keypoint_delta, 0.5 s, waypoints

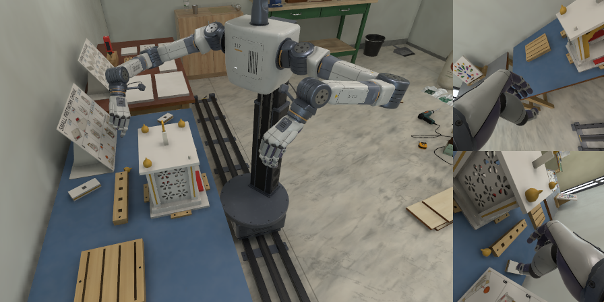R -449 675 980, -34 92 -21, 52 0 -85, 31, tips 14 15 125, 15 78 125, 6 44 74, -10 40 66, -21 39 60. L 134 567 673, 0 100 0, 87 0 50, 32, tips 15 -23 124, 21 -70 126, 4 -70 125, -13 -70 121, -27 -73 109. Base. Camera 895, -1 63 78, 100 1 0

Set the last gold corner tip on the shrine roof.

R483660533512483412543483459t500500500i501500500m500500500r500500500l501500500 L500500500t500500500m500500500r500500500l500500500 B500500500
